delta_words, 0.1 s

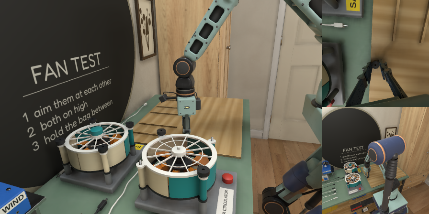R 71 406 693, 0 100 0, 4 0 100, 25. Base. Camera 442, -2 36 93, 100 6 0

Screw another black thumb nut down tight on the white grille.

R up 4 close 25
